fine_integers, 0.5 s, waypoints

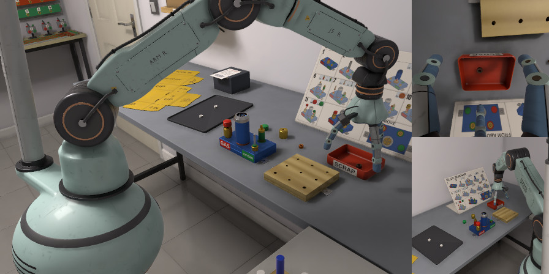R 462 -416 918, -1 1 -100, 70 72 0, 142, tips 0 -82 147, 71 41 147, -71 41 146. Base. Camera -367 -664 1404, 64 61 -46, 65 -75 -9
46226,-41559,91785,-11750,-28989,-72,14210,0,-8200,14691,7060,4083,14666,-7051,4078,14650,0,0,0

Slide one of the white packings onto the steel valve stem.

46491,-37288,93940,-11685,-29022,-69,10991,0,-6457,14673,5259,3057,14664,-5166,2987,14645,1,-1,0
